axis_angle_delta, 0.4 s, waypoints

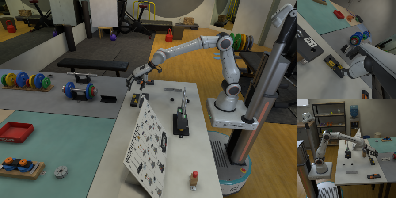R 744 53 107, 8 -8 -99, 98 20 6, 65, tips 24 54 177, 30 141 178, 6 140 178, -14 53 83, -30 54 77. Base. Camera 580 1229 807, 6 -83 -56, -100 -9 3

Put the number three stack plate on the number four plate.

position: -0.5 -1.5 -1.2; rotation: 0.25 -0.17 -0.95 13.9; gripper: 6.5; thumb: 0.0 0.1 0.0; index: 0.0 0.0 0.0; middle: 0.0 0.1 0.0; ring: 0.0 0.1 0.0; little: 0.1 0.0 0.1
base: 0.0 0.0 0.0
